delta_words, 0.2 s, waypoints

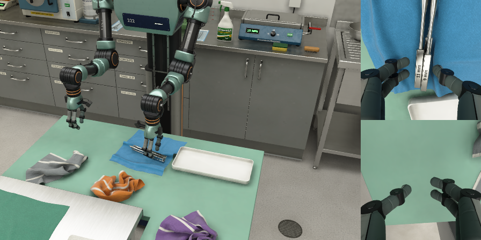R -446 951 1420, 0 100 -1, -31 -1 -95, 31, tips 0 -24 145, 12 24 147, -12 24 146. L -102 995 1277, 0 100 0, 48 0 88, 37, tips 0 28 145, 12 -26 146, -12 -27 147. Base. Camera 1884, 1 55 84, 100 -1 0

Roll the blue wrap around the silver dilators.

R left 1 tipnear 1 open 1t500500500i500501500m500500500 L right 0 ccw 1 open 1t500500500i500500500m500500499 B500501500
